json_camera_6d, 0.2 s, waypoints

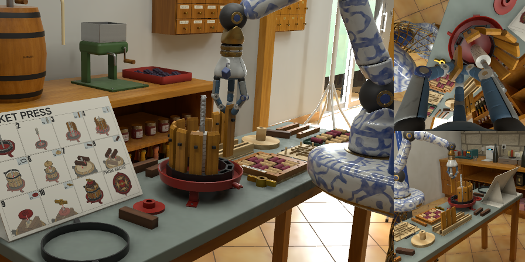R 87 -61 1496, -4 96 27, -76 -20 62, 6, tips 0 -19 145, 5 4 144, -6 4 144. Base. Camera 572, 4 -97 -25
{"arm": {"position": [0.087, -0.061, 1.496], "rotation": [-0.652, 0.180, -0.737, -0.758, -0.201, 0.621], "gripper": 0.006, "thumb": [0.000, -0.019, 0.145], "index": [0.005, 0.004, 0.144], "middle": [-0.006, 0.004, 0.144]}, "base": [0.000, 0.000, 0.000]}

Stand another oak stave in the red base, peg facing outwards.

{"arm": {"position": [0.084, -0.037, 1.481], "rotation": [-0.651, 0.173, -0.739, -0.758, -0.198, 0.621], "gripper": 0.000, "thumb": [0.000, -0.010, 0.141], "index": [-0.006, -0.003, 0.137], "middle": [0.004, -0.003, 0.138]}, "base": [0.000, 0.000, 0.000]}
